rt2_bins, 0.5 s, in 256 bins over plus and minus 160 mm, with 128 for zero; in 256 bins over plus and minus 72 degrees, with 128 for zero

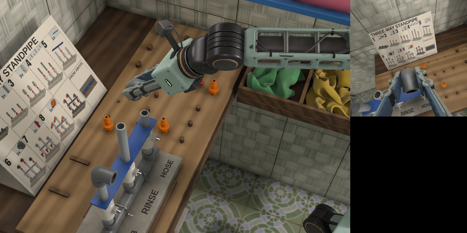R 588 278 374, 68 14 -72, 19 -98 -1, 32. Base. Camera 68 777 1156, 40 -48 -78, -77 -63 0

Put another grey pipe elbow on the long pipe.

0 101 188 144 128 129 134 255 128 128 128
